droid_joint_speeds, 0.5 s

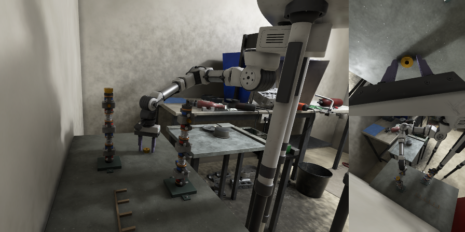R joints 23 89 -112 110 -99 70 -30, 627 223 777, 0 0 -100, 88 48 0, 50. Torso joints 669. Base. Camera 34 835 1167, 57 -78 -25, -79 -60 8

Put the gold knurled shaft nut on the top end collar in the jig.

[0.00, 0.00, 0.00, 0.00, 0.00, 0.00, 0.00, 1.00, 0.000, 0.000, 0.000, 0.000]
